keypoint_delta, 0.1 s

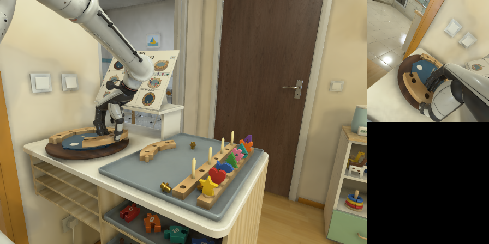R -272 255 782, 1 100 0, -86 1 52, 43, tips 21 35 176, 33 100 178, 8 100 178, -15 60 80, -31 60 72. Base. Camera 326, 1 24 97, 100 -4 0

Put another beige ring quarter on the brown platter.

R499500499488500510512499494t503539487i498479495m499479492r500500500l501500500 B500500500
